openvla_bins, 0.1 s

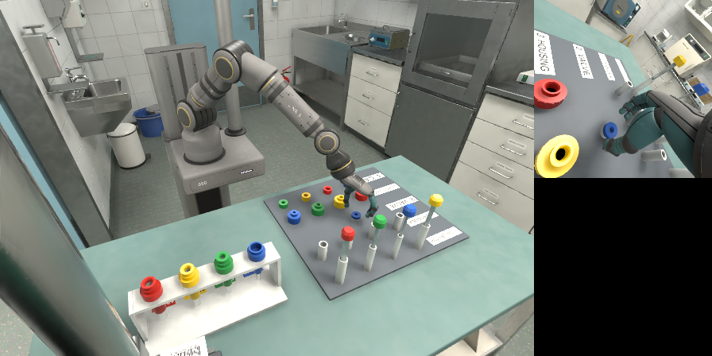R 255 84 806, 3 82 58, 83 30 -48, 50, tips 13 8 105, 18 70 105, 3 71 106. Base. Camera 595, -3 -82 -58

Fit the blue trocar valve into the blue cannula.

128 128 128 128 128 128 158 128 128 128 128 128 128 128 128 128 128 128 128
